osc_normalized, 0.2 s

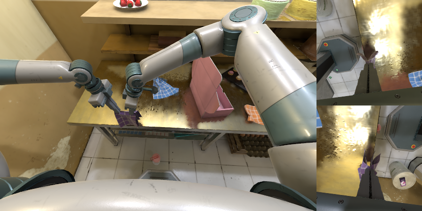R 455 165 140, 0 24 -97, -100 3 1, 3. L 463 245 140, -1 -24 -97, 100 -3 0, 2. Base. Head 3 54. Camera 128 6 671, 58 3 -81, 5 -100 0

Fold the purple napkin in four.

[0.061, 0.002, -0.046, 0.000, 0.000, 0.000, 1.00, 0.064, -0.002, -0.054, -0.002, 0.006, 0.000, 1.00, 0.000, 0.000, 0.000, 0.000, 0.000]
